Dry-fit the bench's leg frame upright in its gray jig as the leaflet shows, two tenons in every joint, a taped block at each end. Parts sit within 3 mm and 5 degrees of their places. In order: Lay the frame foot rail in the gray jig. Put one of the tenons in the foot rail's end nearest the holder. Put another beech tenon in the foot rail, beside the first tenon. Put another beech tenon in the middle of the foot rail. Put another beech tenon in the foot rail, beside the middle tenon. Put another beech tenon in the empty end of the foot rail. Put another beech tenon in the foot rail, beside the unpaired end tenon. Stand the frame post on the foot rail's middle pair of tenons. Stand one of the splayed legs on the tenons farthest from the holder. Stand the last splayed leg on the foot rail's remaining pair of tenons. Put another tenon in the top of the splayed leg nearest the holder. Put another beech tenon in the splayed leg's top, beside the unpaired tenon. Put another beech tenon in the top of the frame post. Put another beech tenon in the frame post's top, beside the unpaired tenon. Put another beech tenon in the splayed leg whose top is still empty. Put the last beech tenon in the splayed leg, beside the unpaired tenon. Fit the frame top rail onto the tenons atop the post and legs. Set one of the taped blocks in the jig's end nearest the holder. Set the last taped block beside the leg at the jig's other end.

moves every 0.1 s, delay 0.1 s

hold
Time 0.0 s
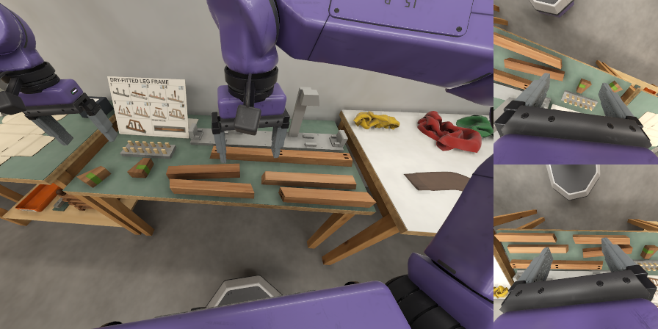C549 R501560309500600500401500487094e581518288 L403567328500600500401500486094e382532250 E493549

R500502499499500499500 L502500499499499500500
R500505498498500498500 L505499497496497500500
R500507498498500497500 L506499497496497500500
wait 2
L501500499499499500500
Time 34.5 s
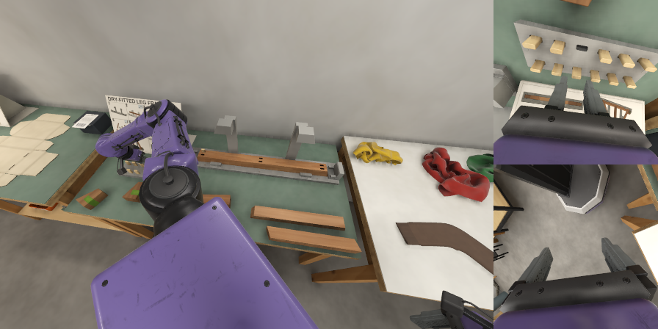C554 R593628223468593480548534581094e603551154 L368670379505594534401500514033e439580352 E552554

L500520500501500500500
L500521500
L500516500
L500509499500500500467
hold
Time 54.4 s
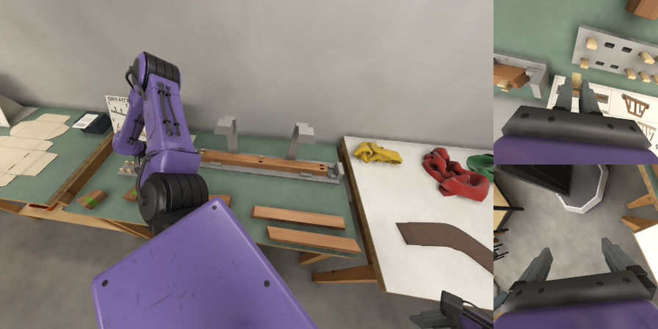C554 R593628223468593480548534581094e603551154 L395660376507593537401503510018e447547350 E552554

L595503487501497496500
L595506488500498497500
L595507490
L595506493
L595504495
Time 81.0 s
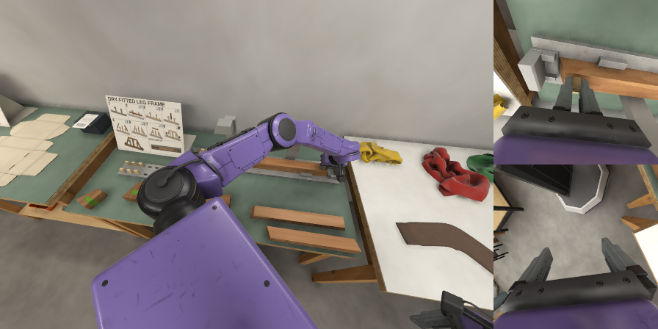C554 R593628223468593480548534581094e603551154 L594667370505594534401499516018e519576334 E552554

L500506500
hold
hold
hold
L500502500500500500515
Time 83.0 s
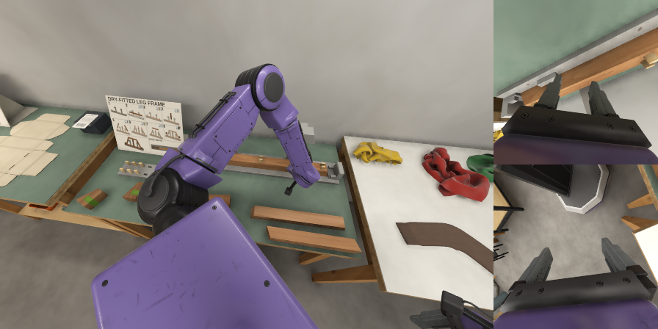C554 R593628223468593480548534581094e603551154 L552665361508580560430461560052e507550340 E552554

L473504497
L487502499501503505500
hold
hold
L500500500
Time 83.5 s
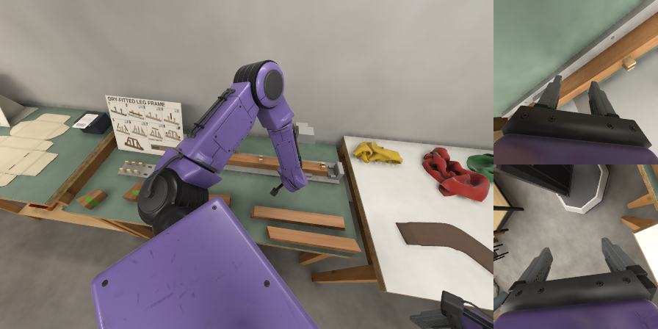C554 R593628223468593480548534581094e603551154 L543666360505579562441452565052e506547340 E552554

hold
R500497500 L500497500
R500490500e500490500 L500491500e500491500
R500481500e500481500 L500481500e500481500
R499472500e500472500 L500472500e500472500
R499468500e500469500 L500467500e499468500
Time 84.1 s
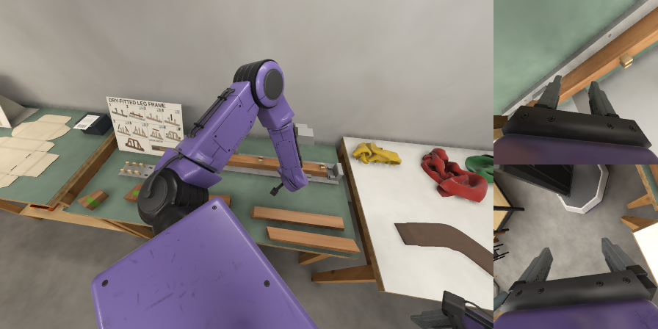C554 R593628223468593480548534581094e603552154 L543665360504579562441452565052e506548339 E552554

R499468500e500469500 L500468500e500468500
R500473500e501471501 L500473500e501473500
R500482500e501479501 L500482500e502482500
L500491500
R500497500
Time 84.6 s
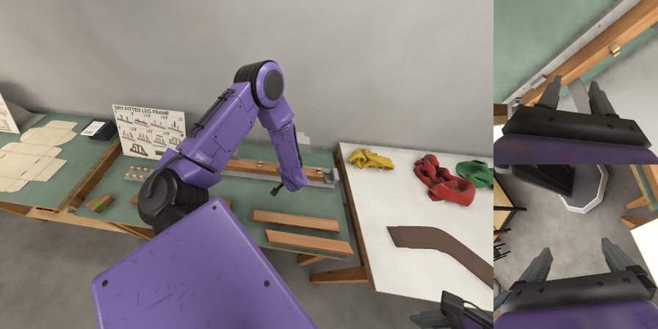C554 R593628223468593480548534581094e603551154 L543666360504579562441452565052e506548340 E552554

hold
hold
B500500503
B500500515
B500500533
L499500501 B500500550
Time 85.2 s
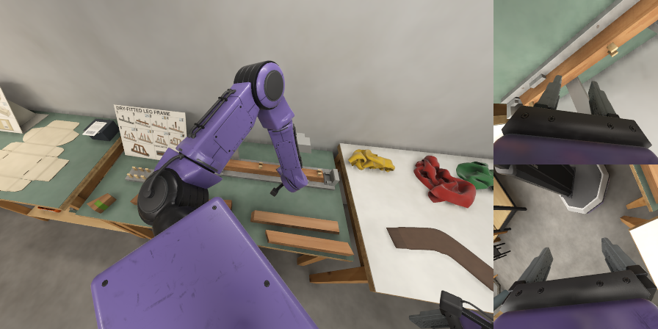C554 R593629223468593480548534581094e603551155 L543666360504579562441452565052e506548340 E552554

R499499503 L498501502 B500500561
B500500565
B500500562
B500500551
B500500534
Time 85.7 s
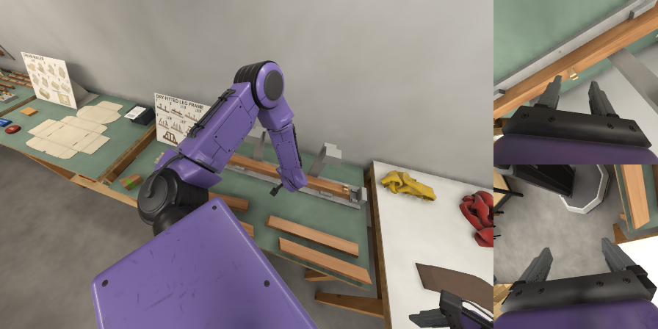C554 R593628223468593480548534581094e603551154 L543666360504579562441452565052e506548339 E552554

R501500498 B500500515
L502499498
hold
R500500499
hold
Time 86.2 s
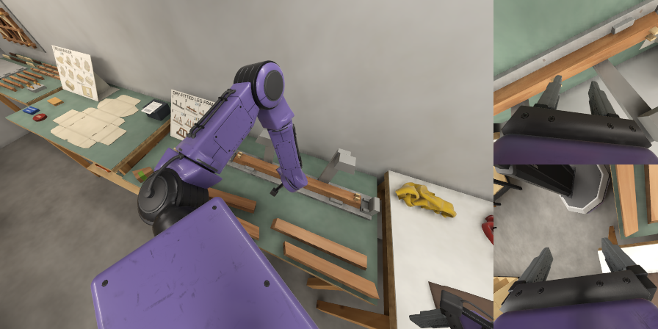C554 R593628223468593480548534581094e603551155 L543666360505579562441452565052e506548340 E552554

R499500500
hold
hold
L488501498500503504504
L473503497500507510512
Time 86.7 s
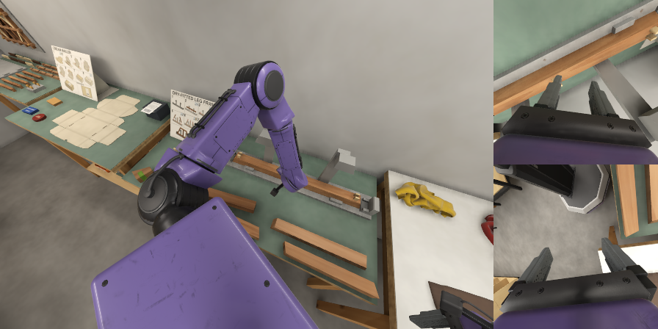C554 R593628223468593480548534581094e603551154 L543666359504579562441452565052e506548340 E552554

L451506495499513518500
L433507493497518524506
L420508490493520529500
L413508487489521532500
L410508484484521534500e489488501
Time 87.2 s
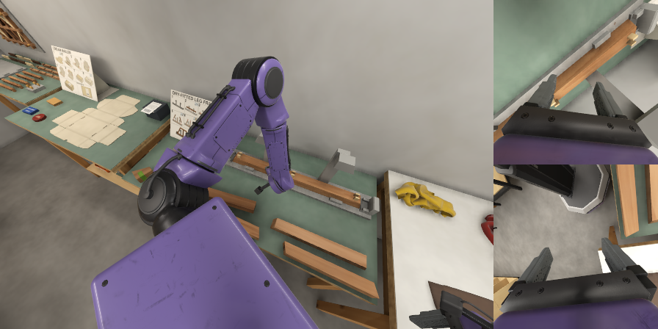C554 R593628223468593480548534581094e603551154 L525668357497580559465444575070e505544339 E552554

L409509480478521534500
L410511475472521533500
L412514471467520531500
L419519467465519526500e497508506
L429524467466516521500e501519509
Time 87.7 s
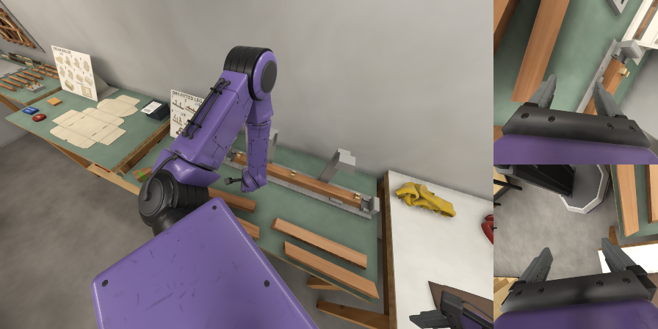C554 R593628223468593480548534581094e603551154 L491672349474589539512463592070e501540339 E552554

L448528474473511514500e502527512
L466529484483506509500
L482522492491503504500
hold
hold
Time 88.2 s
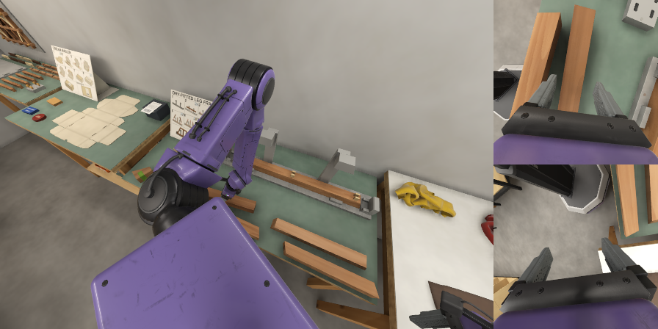C554 R593628223468593480548534581094e603551154 L471682340460591514530499595070e502549343 E552554

hold
hold
hold
hold
L499510501
L498519501
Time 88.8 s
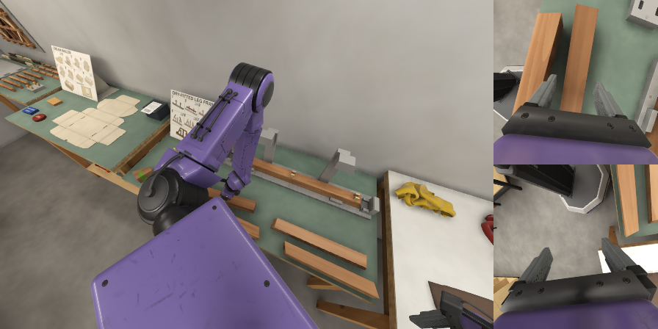C554 R593628223468593480548534581094e603551154 L470684340460591513531500595070e502551344 E552554

L496527501
L496528501500499500500
L496521501
L498512500500500500460
L499504500500500500460
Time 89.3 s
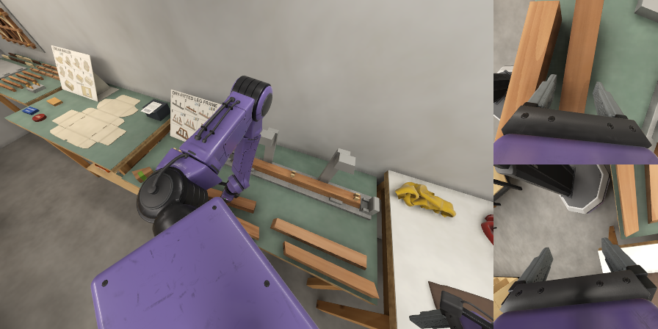C554 R593628223468593480548534581094e603551154 L469692340460591512530500595070e502560346 E552554

L500501500500500500460
L500500500500500500490
L500498500500500500490
L500488500500500500490
L501476500e497475496
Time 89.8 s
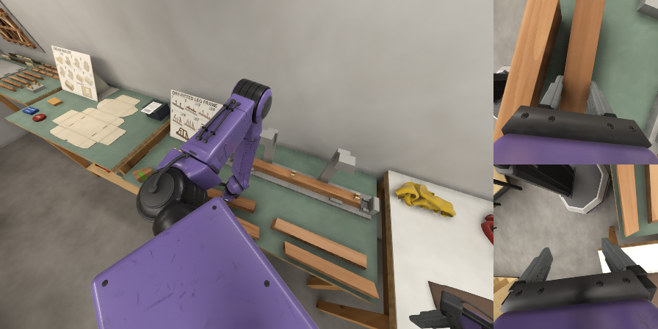C554 R593628223468593480548534581094e603551154 L469693340460591512530500595047e502561346 E552554

L504463501501499499500
L511454504502498498500
L529454511505494493500
L549457519509490487500e487449483
L566463524512485481500e478455488
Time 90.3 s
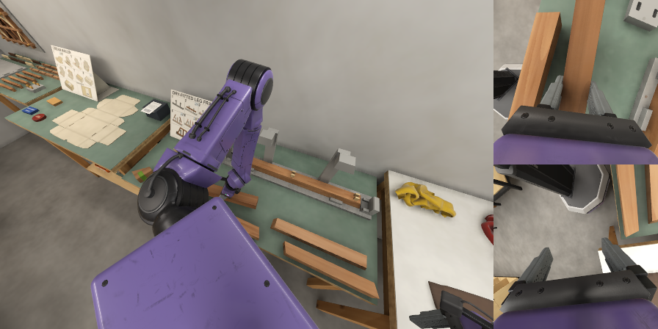C554 R593628223468593480548534581094e603551154 L472681342462592513528498596047e501547343 E552554

L577467526515481475500e469463495
L582468525516478470500e461472501
L584466524518476465500e454481507
L585462522520474461500e449492513
L586458520521472457500e451504517
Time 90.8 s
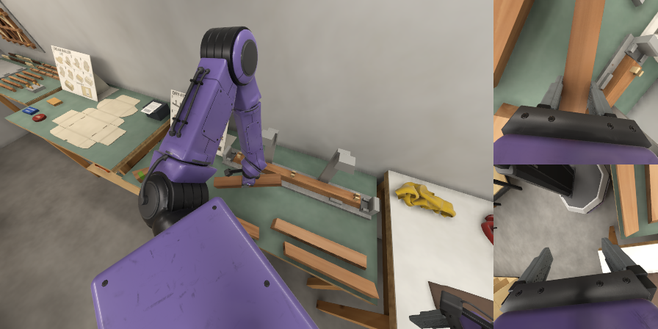C554 R593629223468593480548534581094e603551154 L500668351488596525499475597047e489533341 E552554

L585454518521471454500e460513518
L584449517521470451500e477518516
L581445516521469450500e498519511
L578442515521468449500e519518506
L572445515519470452500
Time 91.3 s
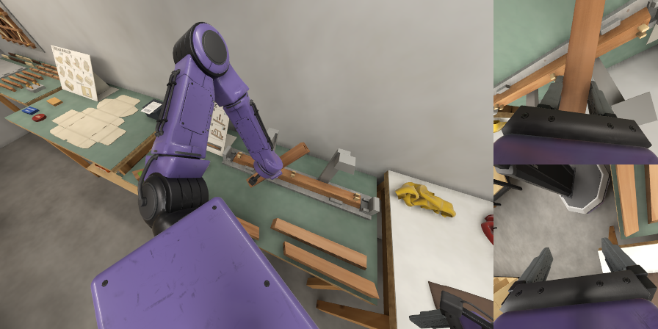C554 R593628223468593480548534581094e603551154 L532651359526580554445466576047e476536346 E552554

L565452514517473456500
L554469514513478464500
L542487513510484472500
L527503510506490482500
L515513508
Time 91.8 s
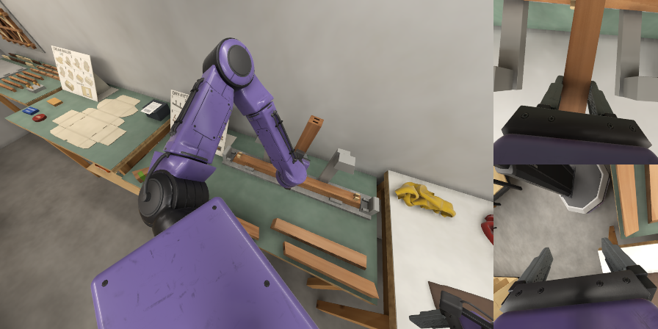C554 R593629223468593480548534581094e603551154 L555635365537547580411493545047e491542346 E552554

L507512504
hold
L501502500
hold
hold
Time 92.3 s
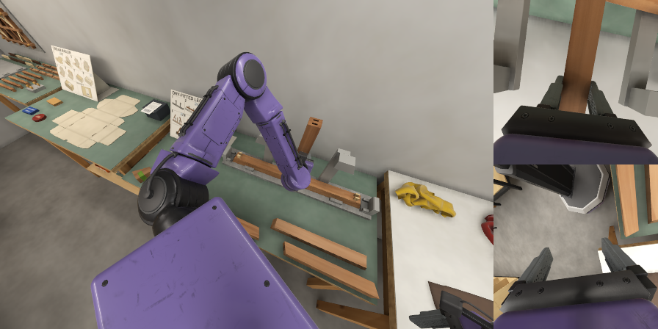C554 R593629223468593480548534581094e603551154 L560639367537542583409500541047e496547345 E552554

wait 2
L499500499
L499501499
L499502499500500499500
L499504500
L499505500
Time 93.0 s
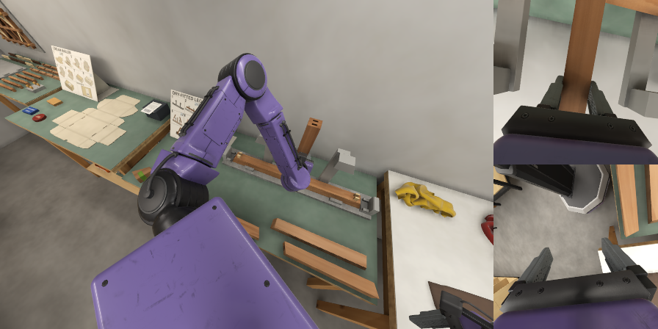C554 R593629223468593480548534581094e603551154 L560639367537542583409500541047e497548345 E552554

L499506500
L499506499
L500507499
L500507499501500500500
L500507499
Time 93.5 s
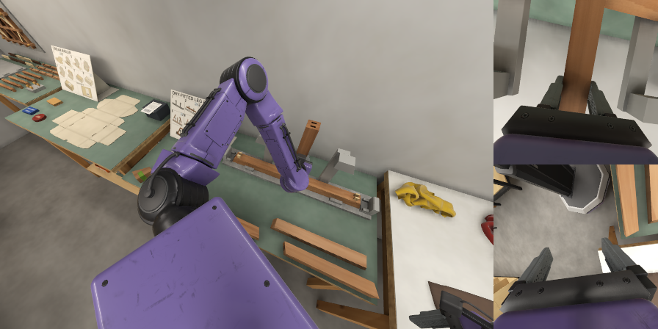C554 R593629223468593480548534581094e603551154 L559642367537542583409500541047e498549345 E552554

L500506499e501508502
L499507499e501508502
L499507499e501507502
L499507500e503506500
L500506500e503505500
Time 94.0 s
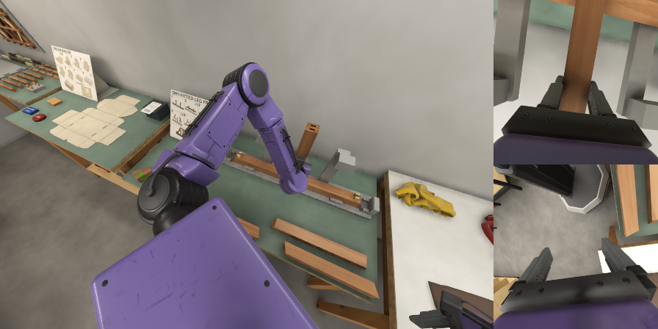C554 R593628223468593480548534581094e603551154 L559645367537542583409500541047e499552346 E552554

Le503503499
hold
hold
hold
L500500501
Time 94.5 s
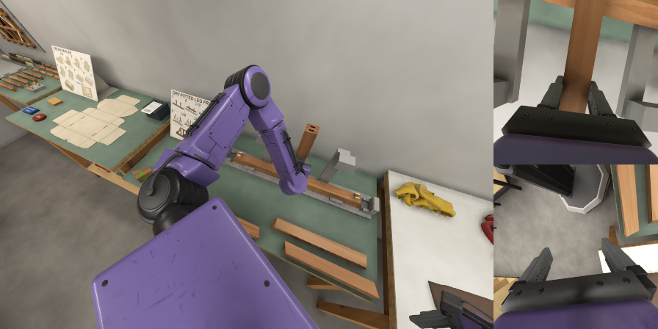C554 R593628223468593480548534581094e603551155 L560646368537542583409500541047e500553346 E552554

hold
hold
L500500500501500500500
L500499500500500500500
hold
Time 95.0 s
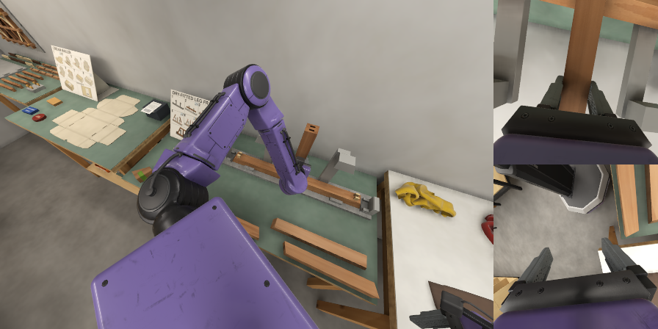C554 R593628223468593480548534581094e603551154 L559646367537542583409500541047e499553346 E552554

hold
hold
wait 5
L500500500500500500520
hold
hold
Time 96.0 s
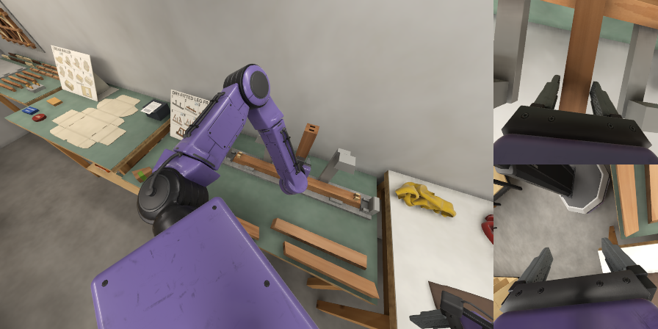C554 R593628223468593480548534581094e603551154 L560646368537542583409500541067e499553346 E552554

hold
L498499497
L494496488
R500500501 L490492479
R499503502501501500500 L489490476
R499509507504501500495 L490490478
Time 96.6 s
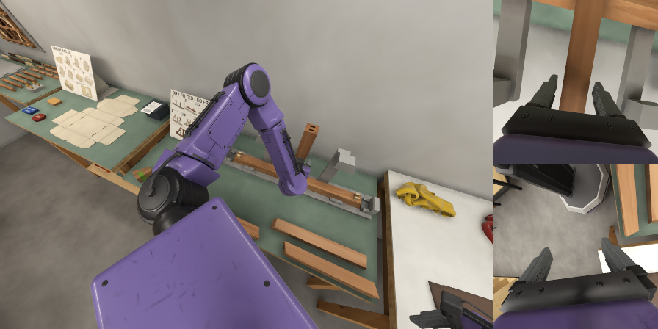C554 R593628223468593480548534581094e603551154 L558645365537542583409500541067e500552345 E552554

R496525519508503499500 L493493486
R493541532512504498488
R490555544514503495500 L499499498
R487563551514502492491
R483566556512499489500
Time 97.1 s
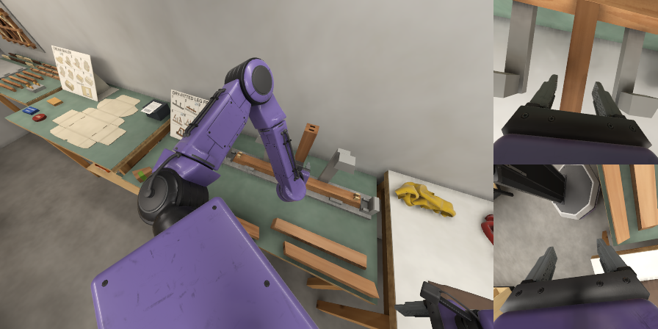C554 R592639231469595490551525582077e606554159 L556642359537542583409500541067e501549344 E552554

R480567558510497487500
R478566560508494485500
R477565559506492484500
R478564555504490484500
R479561548502490486500
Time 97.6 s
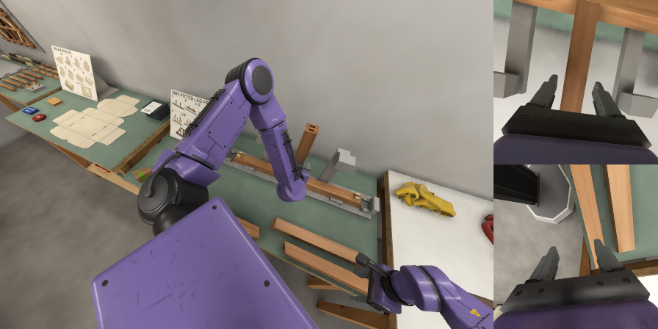C554 R585664252486599499550507587068e613560188 L556643359537542583409500541067e501549344 E552554

R484554534501492489500
R490543520
R495528509
hold
hold
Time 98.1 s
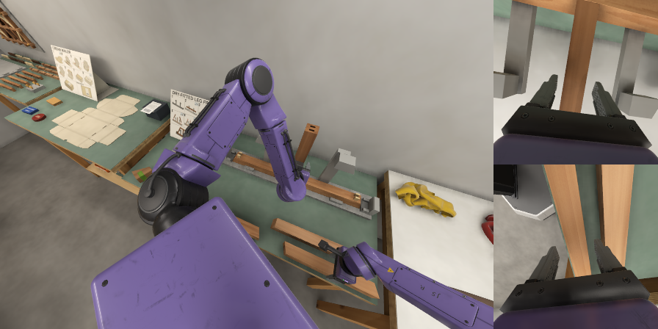C554 R580684265499600499542501591068e610571212 L556643359537542583409500541067e501549343 E552554

hold
hold
hold
hold
R499510500
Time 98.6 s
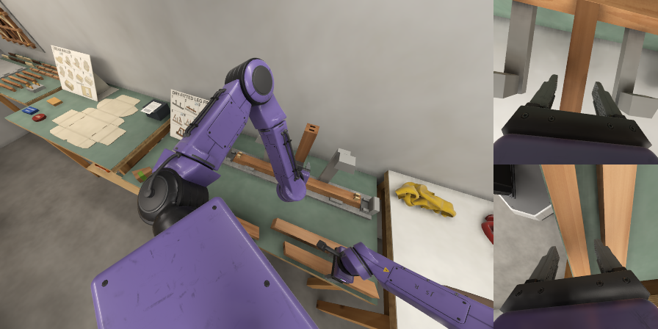C554 R580685265500600500542500591068e610572213 L556643359537542583409500541067e501549344 E552554

R499520500500499500500
R499528500
R499529501
R500521500
R500512500500500500460
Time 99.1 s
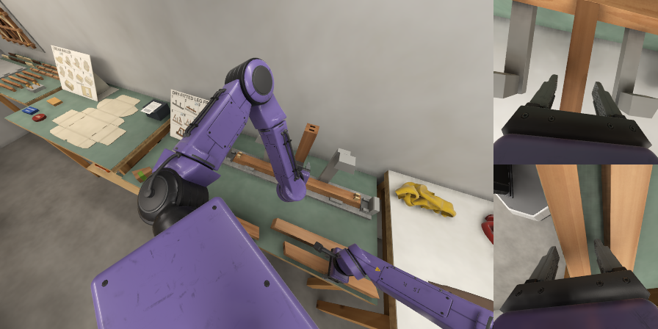C554 R579693265500600500541500591068e609577215 L556643359537542583409500541067e501549344 E552554

R500504500500500499460
R500501500500500499460
R500501500501500500460
R500499500500500500490
R500488500500500500490
R500475500500500500490 L500499499500501500500
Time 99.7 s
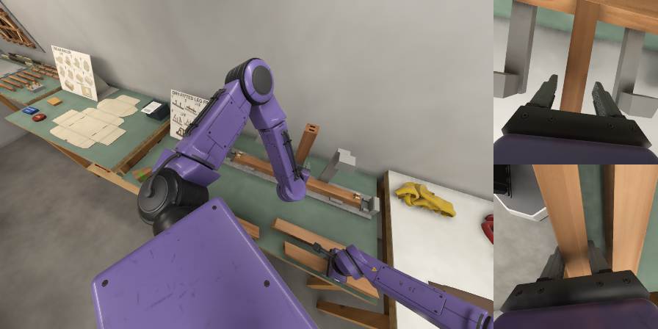C554 R579695265500600500541500591044e609579215 L556643359537542583409500541067e501549344 E552554

R502458502501500500500 L503497495501504500500
R503447505503499501500 L506493488503511500500
R507444511506498503500 L514489475507526500500e503489493
R510446518510496506500 L520485461511541499500e504484490
R512450525513494509500 L523487452515552496500e508487489
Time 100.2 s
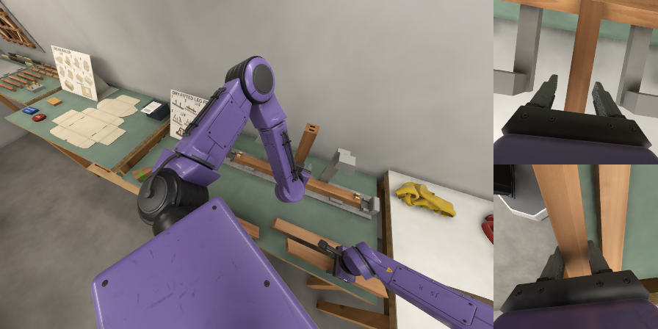C554 R580681266499600503540498592044e611569211 L558641356545540580413499550067e501547343 E552554

R512453530516493511500 L521492447516558493500e511494490
R509455534519492513500 L516500447516560490500e514508494
R506455537521491514500 L510508448516560487500e514522500
R500452542524490517500 L502514449517559483500e512538507
R494447547527489519500 L496519449519557480500e506551513
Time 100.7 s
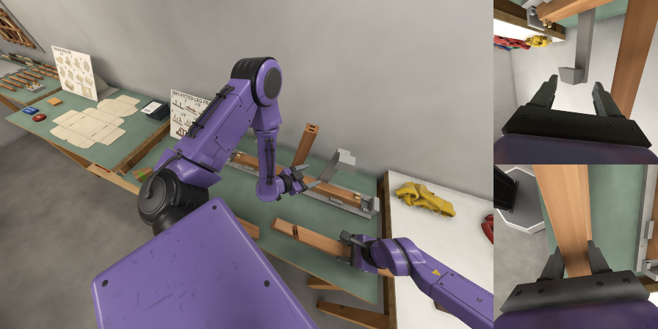C554 R584663278483596522532484593044e613565198 L566638338592521535467488594067e505546340 E552554

R487439552530488522500 L491519448521551476500
R480435554531488522500 L490516449522544474500
R477439549527490520500 L497508452520532475500
R478450539522492516500 L508500457517521479500
R485467525514495510500 L518495466511512486500
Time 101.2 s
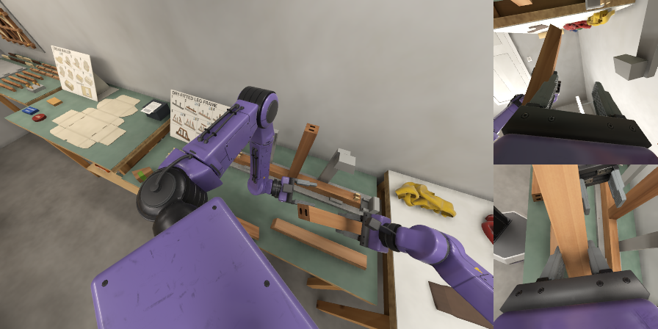C554 R578641296453574549526459587044e614574190 L565644318596492472523462590067e506566344 E552554

R491482513 L523494475
R496492505503499503500 L519495485503502497500
hold
hold
hold
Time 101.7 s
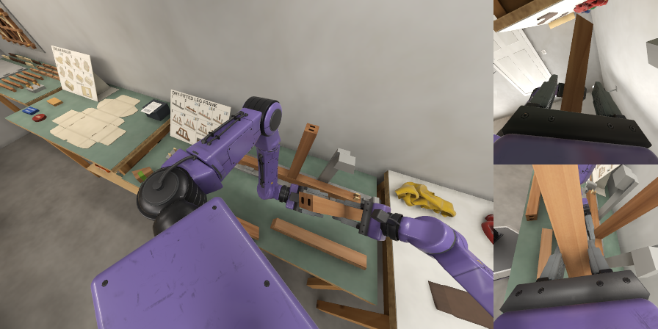C554 R575633303444563555526451583044e614578192 L571643309591483462526451583067e509569342 E552554

hold
hold
hold
L509499497
L518498494
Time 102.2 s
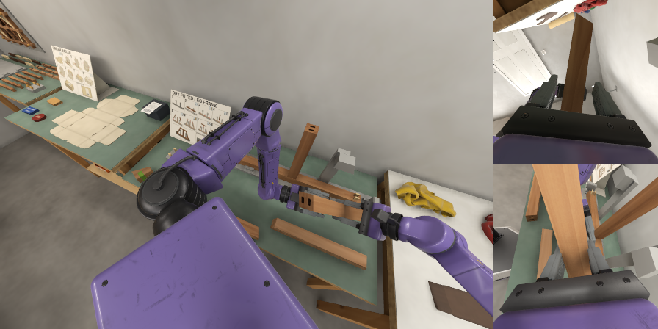C554 R575633303444563555526451583044e614578192 L572642309591483462526451583067e509569342 E552554

L526496490
L527496489
L520496491
L512497494500500500460
L504499498500500500460
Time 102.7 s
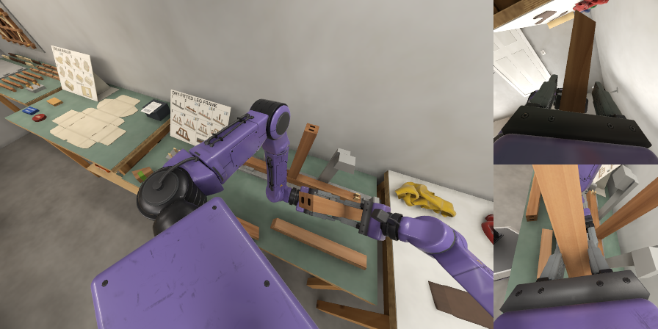C554 R574633303444563554526451583044e614578192 L580641306591483462526451583066e513569339 E552554

R499498500 L501499500500500500460
L500500500500500500490
R499499500500500500524 L500500500500500500490
L500500499500500500490
hold
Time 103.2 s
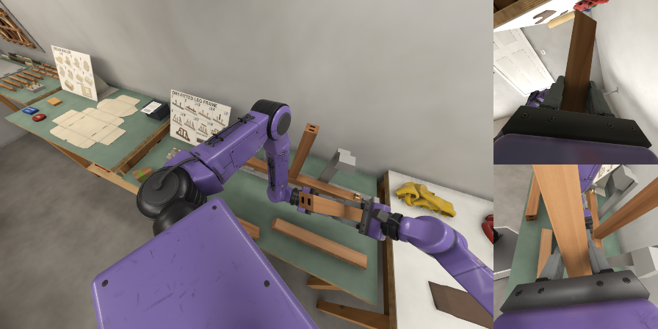C554 R574633303444563555526451583062e614578192 L581641306591483461526451583043e514569338 E552554

hold
R501499498
R507492492
R515483483 L500498500499499500500
R523475472 L503496503497496500500
R527472461498501500500 L508492506494491501500
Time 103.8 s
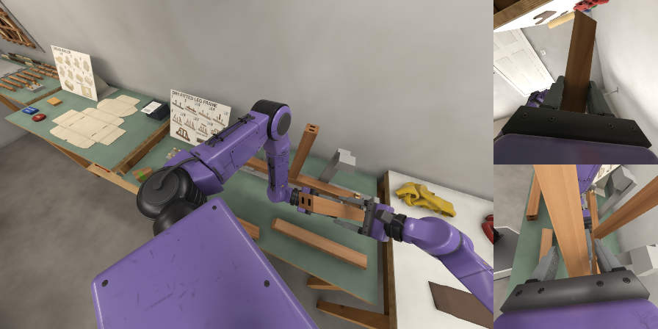C554 R576631301445563555526451583068e614577190 L581641305591483461526451583043e514569338 E552554

R527476448493502499500 L524485515484477502500
R525483437488503498500 L541480524473464503500
R523488432482504496500 L556480532464454504500
R522490431477505494500 L563484534458451505500
R524489432473505492500 L565491534454451507500
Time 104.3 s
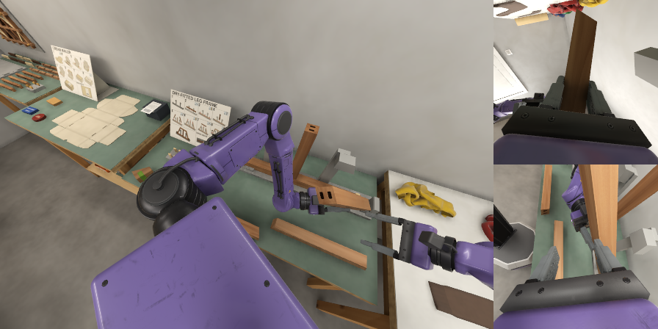C554 R587623282448569550528458586068e613571172 L592636312598481496498472596043e515569337 E552554

R525488432469505490500 L561498532452453509500
R526487433466506488500 L552504528451456511500e509520489
R526487433465506487500 L541509525452460513500
R526489435464506485500 L525513523454465515500
R523492438464505485500 L511515523458470516500
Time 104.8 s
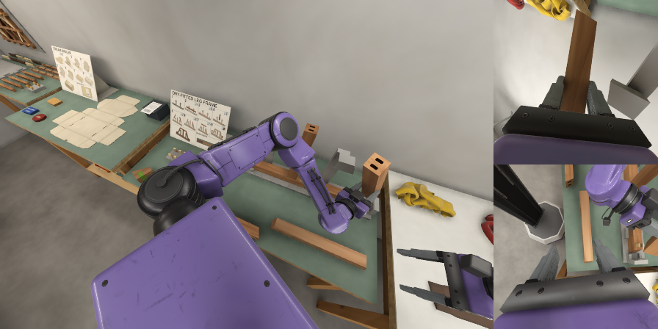C554 R596619257461589523532489594068e608562161 L615636325580512559440524576043e520576332 E552554

R518496450470504487500 L502517526467477514500
R512499463477503490500 L499519529478485510500
R507500478486502494500 L500519528488492506500
L503515524
R501500495 L504510516
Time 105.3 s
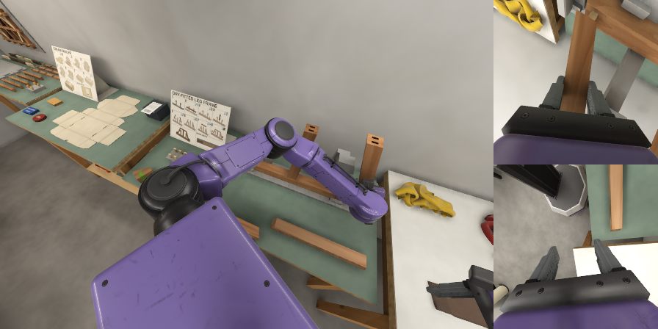C554 R603617238476597491537517591068e607556160 L618644335554552566416537540043e519581332 E552554

R500500497498500499500
hold
hold
hold
hold
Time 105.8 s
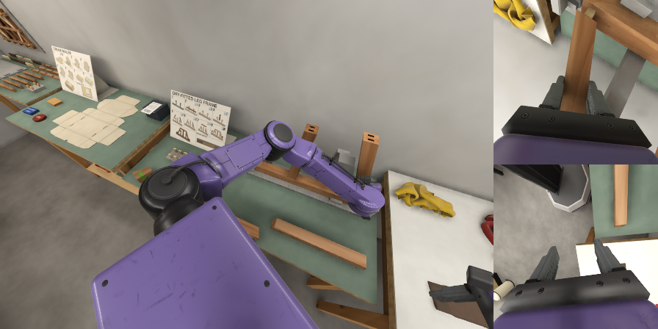C554 R603618237477597488538520590068e607555160 L619647339553554566415536539043e519583332 E552554

hold
L499499499
L499501499
L498503499e498506501
L499505499e500507499
L499505499
L500505499500500499500
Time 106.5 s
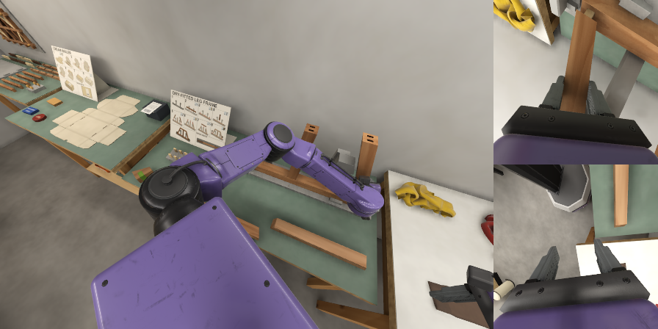C554 R603617237477597488538520590068e607555160 L619647339553554566415536539043e518584332 E552554

L499506499
L499507500
L499507500
L499507500
L499506499
